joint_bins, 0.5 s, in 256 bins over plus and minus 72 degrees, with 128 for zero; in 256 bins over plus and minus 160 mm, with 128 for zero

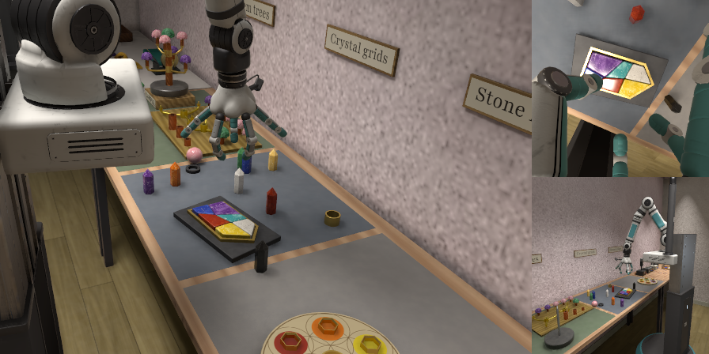R joints -34 24 136 1 15 138, 370 214 1023, 7 5 -100, -25 -97 -7, 71, tips 0 -44 147, 113 -37 129, 26 35 147, -26 36 146, -113 -36 129. Torso joints 867. Base. Camera 104 -775 1480, 29 84 -46, 95 -30 6

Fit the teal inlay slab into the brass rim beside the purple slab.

128 120 132 128 127 128 115 128 128 128 128 128 128 128 128 128 128 128 128 128 128 128 128 128 128 128
